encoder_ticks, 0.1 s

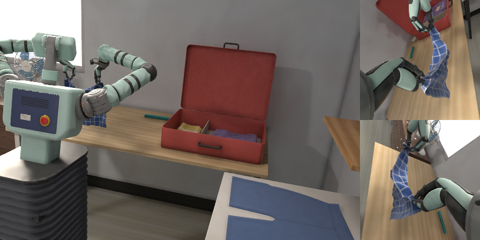R joints 114 59 -65 109 124 -89 61, 464 -37 332, -7 -6 -100, 71 70 -9, 0, tips 14 37 102, 18 48 105, 3 48 104. L joints 129 82 -91 115 133 -72 35, 464 151 331, -6 6 -100, -70 71 9, 0, tips 11 -39 101, 18 -45 104, 4 -43 103. Torso joints 187. Base. Camera -1209 -915 748, 93 22 -31, 25 -96 8
3346,2715,1305,3283,3454,1041,2746,0,14,37,102,18,48,105,3,48,104,3520,2977,1014,3353,3566,1224,2446,0,11,-39,101,18,-45,104,4,-43,103,187,0,0,2048

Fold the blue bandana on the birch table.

3347,2712,1304,3282,3454,1041,2748,0,16,58,91,17,30,96,4,41,101,3519,2980,1014,3354,3566,1224,2444,0,15,-58,90,17,-30,96,4,-40,101,187,0,0,2048
